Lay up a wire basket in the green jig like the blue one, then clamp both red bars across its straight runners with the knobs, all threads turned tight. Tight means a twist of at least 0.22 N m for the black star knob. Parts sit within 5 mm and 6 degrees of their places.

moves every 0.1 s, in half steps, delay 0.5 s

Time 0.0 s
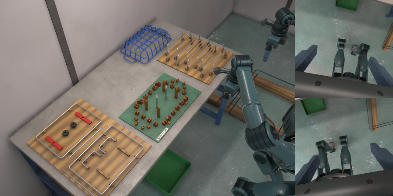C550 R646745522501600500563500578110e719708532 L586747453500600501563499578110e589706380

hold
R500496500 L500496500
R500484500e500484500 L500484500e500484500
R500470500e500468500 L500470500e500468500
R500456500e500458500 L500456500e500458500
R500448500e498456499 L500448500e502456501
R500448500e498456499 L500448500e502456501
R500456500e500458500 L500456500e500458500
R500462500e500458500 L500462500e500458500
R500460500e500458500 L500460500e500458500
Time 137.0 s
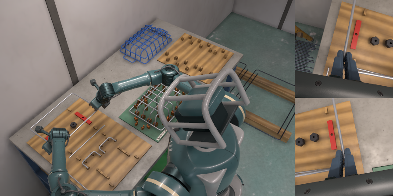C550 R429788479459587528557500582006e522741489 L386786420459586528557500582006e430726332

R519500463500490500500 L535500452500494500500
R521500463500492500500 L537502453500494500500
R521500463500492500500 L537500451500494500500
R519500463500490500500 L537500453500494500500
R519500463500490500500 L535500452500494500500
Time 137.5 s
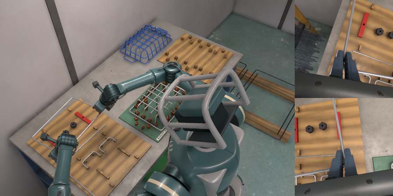C550 R435784469457587525551500586006e524741491 L397783406456586525550500586006e432725318

R519500463500492500500 L537500453500494500500
R525500454502490501500 L543500443500492500500e524500452
R532500440502486501500 L557500427498488499500
R531500437500486500500 L559500423500488500500
R527500446500488500500 L549500434500490500500
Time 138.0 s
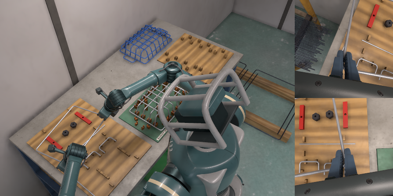C550 R440784458456587521544501590006e525741491 L406783394455586523544500590006e436726306

R518500464500492500500 L532500458498494499500
L515500481
R501500498
hold
hold
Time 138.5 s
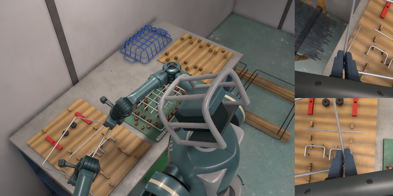C550 R447784444453587517536500593006e523741490 L420783377453586518535499594006e444728291

B499498499
B497495498
B494489495
B490483492
B487478490
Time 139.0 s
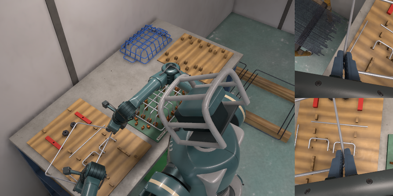C550 R449784441453587516533500594006e522741489 L423783373453587517533500594006e446729289

B484474488
B482470486
B480467484
B480465483
B479465483
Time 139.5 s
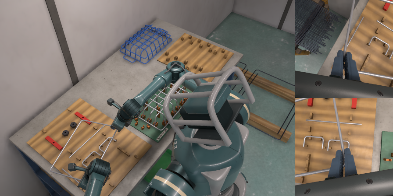C550 R455784445454587517535500594006e528742492 L429783378454587518535500594006e449729293

B479465483
B479465484
B480467485
B482470486
B485474487
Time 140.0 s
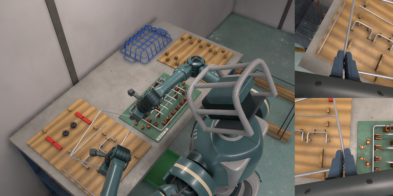C550 R480784460455587520541501591006e558742502 L449783395455587520541500591006e465729309

B487478489
B490483492
B493488495
B497494497
B500497498
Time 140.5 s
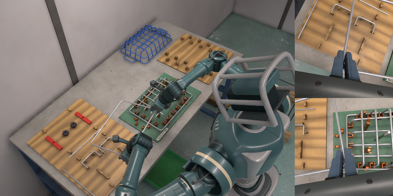C550 R501784471456587522546501589006e579742509 L467783407456587523545500589006e477729320

B502495497
B503488495
B504482491
B504476488
B505472486
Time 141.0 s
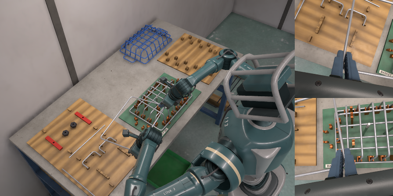C550 R511784475456587523548501588006e591742512 L475783412456587524547500588006e484729326

B506468485
B507466483
B508464482
B508464482
B507464483
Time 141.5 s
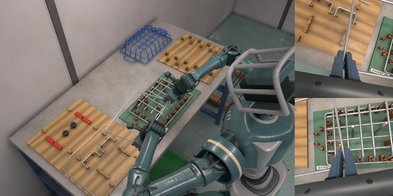C550 R518784485457587525550500586006e598742518 L480783423457587525550500587006e486729335

B507466483
B507469484
B506472486
B505477488
B504482491
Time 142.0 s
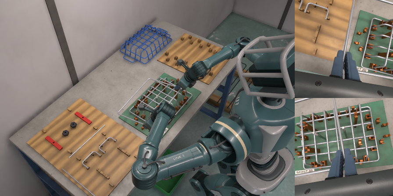C550 R534784507459587527556501583006e616742534 L493783447459587528555500583006e493729358

B503487494
B501493497
hold
hold
hold
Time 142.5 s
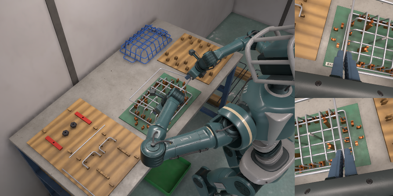C550 R549784524460587529560501580006e634742548 L505783467460587530560500580006e501729381

hold
hold
R498522495 L497522497
R494548493499500502500 L494546493
R494566493 L494562493
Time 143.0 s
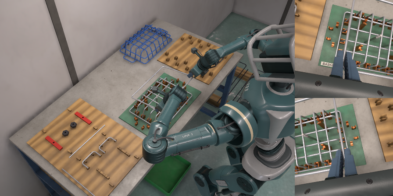C550 R551784526460587530561501579006e636742549 L506783469461587530560500580006e502729383

R497566497 L497566497
R499558497 L498558499
R499544497 L498544499
R501522498 L500522500
hold
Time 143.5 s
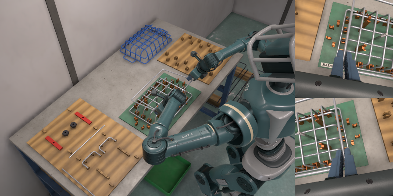C550 R550791525460587529561501579006e636744549 L505789468460587530560500580006e502730382

L503500499
hold
hold
hold
R501510498 L503512499
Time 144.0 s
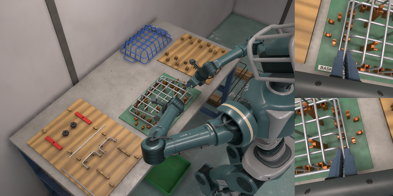C550 R550802525460587530561501579006e636751548 L504801468460587530561500580006e501734384

R501522498 L503522499
R499526497 L503526499500502500500
R500524496501500498500 L501524498
R499522497 L503522499
R501520498 L502520501
R500518500 L502518501
R500516500 L502516501
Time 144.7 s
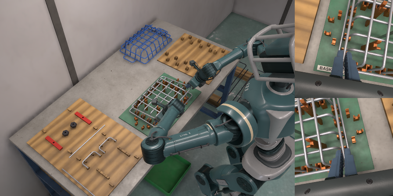C550 R550806525460586530561501579006e636752547 L505805468460586530561500580006e501735385

R498514499 L502512501
R498510499 L500510500
R498506499 L500506500
hold
hold
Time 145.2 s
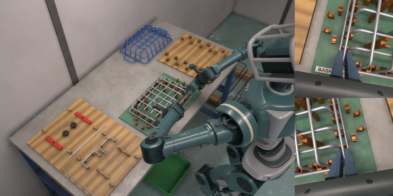C550 R550810524460586530561501579006e636754547 L505809468459586531561500579006e501736386

R498506499498500499510 L501506503500500500510
R498506499498500499508 L501506503500500500508
hold
L498498499
R502486501 L498486499
R502466501 L500466500e501484492
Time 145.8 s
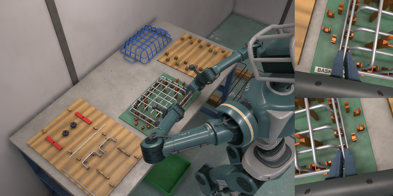C550 R550812524460586530561500579006e636755546 L505811468459586531561500579006e500737387

R500442500 L500442500
R500422500 L500420500
R503408503e499462508 L493416497499494497500
R506402505e504458511 L480426491496484494500
R523414517 L467444485494474493500
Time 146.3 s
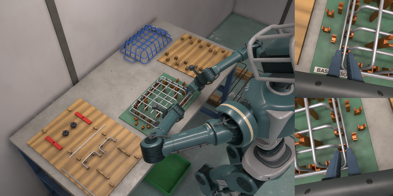C550 R550811524460587530561501579013e636754547 L505809468459586531561500579014e500736386

R547432532 L454462481494468493500
R568456548 L447476481495466491500
R578478555 L444486479496466489500
R582492557 L443494476496466489500
R585500556 L441498475496466489500
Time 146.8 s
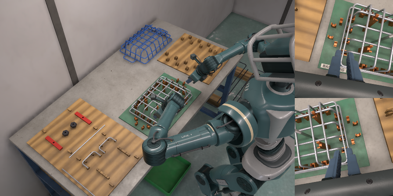C550 R551788525460587530561501579013e637743550 L502790467460588526554500584014e502731381

R584502558 L442500478496466489500e499492502
R582502557 L444502479498466490500e498492504
R582500557 L444500479500466491500e498496504
R584500558 L442500478500466489500e498500505
R584502558 L444500479500466489500e497496512
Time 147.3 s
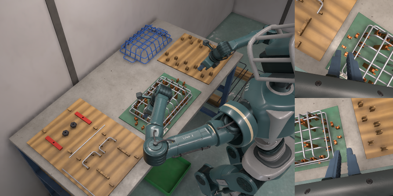C550 R570780538460587530561501579013e662739555 L488785461463592510526500597014e502730381

R582502557 L444502479500466489500
R580500556 L443500481500466489500
R578498555 L444500479502466490500
R570500549 L445502482502466490500
R557500539 L445502482504466491500
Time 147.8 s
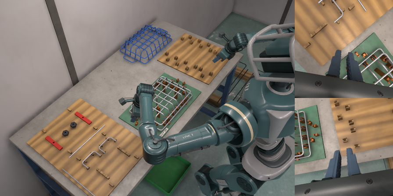C550 R593780554460587530561501579013e691738551 L472785455471596499494499600014e502729382

R537502525 L445506482504466491500
R515500511 L445512482506466492500
L446520482506466492500
R500500500 L450528484506468492500
L456536487508468493500
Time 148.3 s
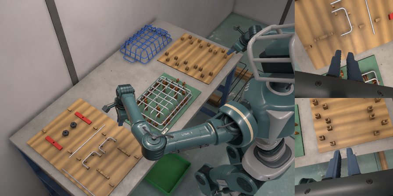C550 R612780567460587530561500579013e708737543 L459785450482598494466500594014e501728386

L463546490508466493500
L473554492508468493500
L480562495507472494500
L486562496505482498500
L494558499503492499500
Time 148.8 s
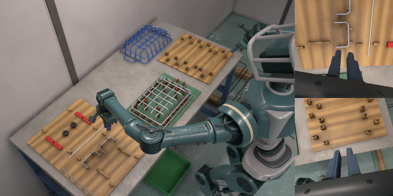C550 R616780570460587530561500579013e712736540 L443791445494600495436500577014e498730395

L498542499
L500520500
hold
hold
L500500500500500500508
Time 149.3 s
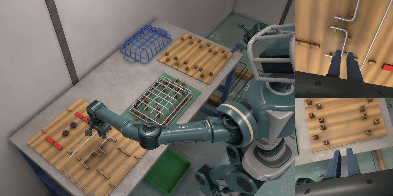C550 R616780570460587530561500579013e712736540 L437806443500600500420500560014e497737401

hold
L500500500
hold
L500502500
L502514501500504500500
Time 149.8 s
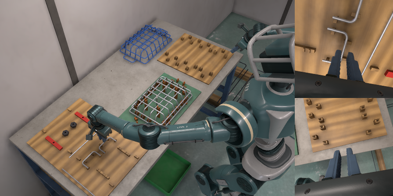C550 R616780570460587530561500579013e712736540 L437810443500600500419500559015e497738402

L504528502500506500500
L502532501
L500530500
L501524503
L501518503
L500510500
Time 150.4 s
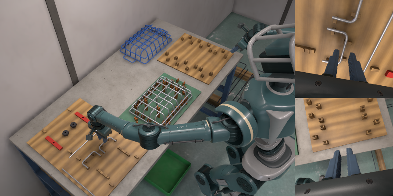C550 R616780570460587530561500579013e712736540 L437812443500600500421500561022e497739403

hold
hold
hold
L500498500500500500478
hold
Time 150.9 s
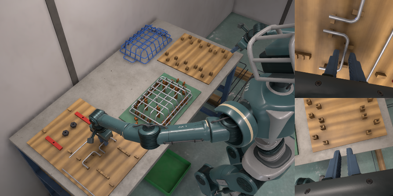C550 R616780570460587530561500579013e712736540 L437818444500600500421500561022e498742404

L500500500
hold
hold
hold
L500498500
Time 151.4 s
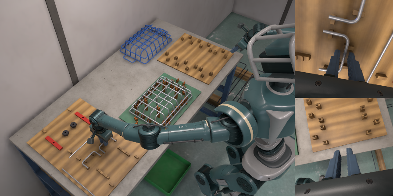C550 R616780570460587530561500579013e712736540 L437818443500600500421500561009e498742404

L500484500
L500464500
L500442500e500466485
L500424500
L500408500
L506404505500502500500
L522412523500512500500
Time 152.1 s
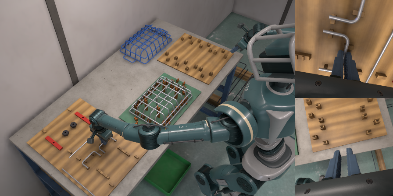C550 R616780570460587530561500579013e712736540 L437816443500600500421500561005e498740403

L544428544498522499500
L561454560498528499500
L570478569500530500500
L574494570500532500500
L575498573501532498500
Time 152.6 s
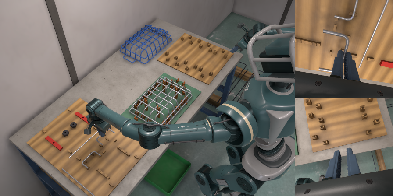C550 R616780570460587530561500579013e712736540 L439794444499600501422499563005e498731398

L574500575501530498500
L575500573500530500500e498490534
L575500573500530500500e499490537
L575500573501530498500e499492546
L573502572501530498500
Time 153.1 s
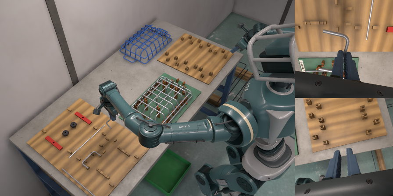C550 R616780570460587530561500579013e712736540 L456786461499600500442499581005e498728400

L573500572500530500500
L575498573500530500500
L575500573500532500500
L575502573500532500500
L573500572501530498500
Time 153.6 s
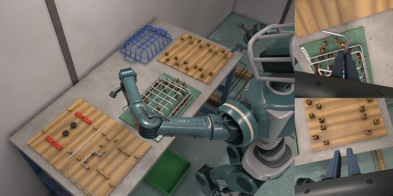C550 R616780570460587530561500579013e712736540 L474785479500600500464500593005e497726408

L573500572501530498500e520494573
L573500572500530500500
L575500573500530500500
L575500573500530500500
L573500572502530501500
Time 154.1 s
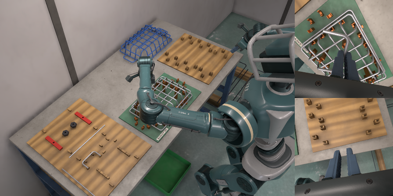C550 R616780570460587530561500579013e712736540 L493786499499600500492500600005e499726425

L573500572502530501500
L573500572501530498500
L575502573500530500500
L573510572500530500500
L570522569500530500500
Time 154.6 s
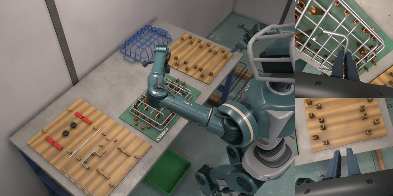C550 R616780570460587530561500579013e712736540 L513786519500600499520501598005e507725445

L560544558502528501500
L546566545502522501500
L524584524503512499500
L507592508
L497580501500500500500
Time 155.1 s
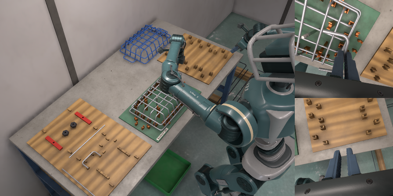C550 R616780570460587530561500579013e712736540 L533786538500600499547501588005e522728465

L498560499
L498532499
hold
hold
hold
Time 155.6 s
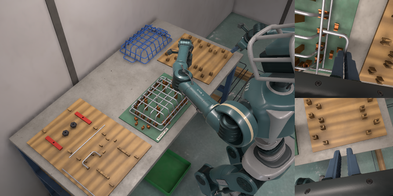C550 R616780570460587530561500579013e712736540 L543805548500600500561500579005e534739474

L495506496503500499500
L491514491
L493518492501500498500
L499518497
L500516500
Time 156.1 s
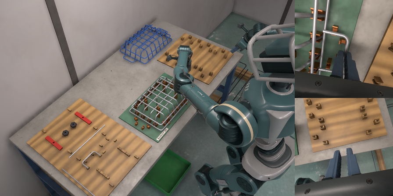C550 R616780570460587530561500579013e712736540 L542813548500600500561500579005e536743475

L500512500
L500508500
hold
L500502500
hold
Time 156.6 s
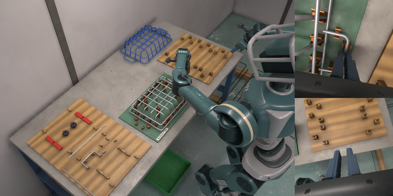C550 R616780570460587530561500579013e712736540 L541817547501600501561499579005e534745474

L500502500500500500519
hold
hold
hold
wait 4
L500496500
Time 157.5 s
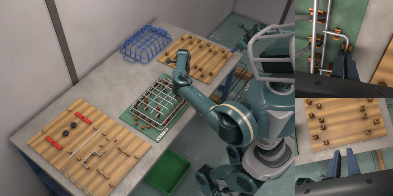C550 R616780570460587530561500579013e712736540 L541818547501600501561499579006e534746474

L500482500
L500464500
L500444500
L500428500
L500418500
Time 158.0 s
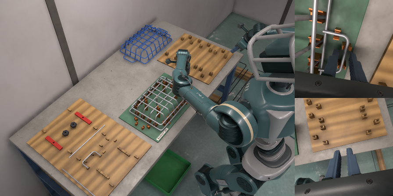C550 R616780570460587530561500579013e712736540 L541818547501600501561499579024e534746474

L500414500
L500416500
L500420500
L500434500
L500454500
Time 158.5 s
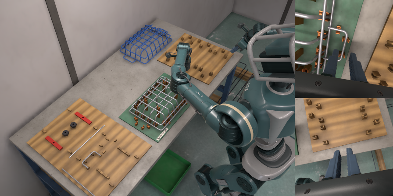C550 R616780570460587530561500579013e712736540 L541802547501600501561499579024e531737473

L500476500
hold
hold
hold
hold
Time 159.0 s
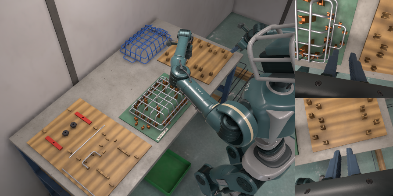C550 R616780570460587530561500579013e712736540 L542783547501600501561499579024e530728472

hold
B499503498
B498509494
B496515489
B495520485
B494525482
B493529479
B492532476
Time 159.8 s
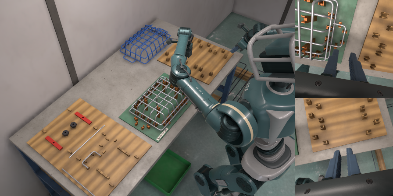C550 R617780570460587530561500579013e712736540 L542782547501600501561499579024e530727472

B492535474
B492536474
B492536474
B492535474
B492534475
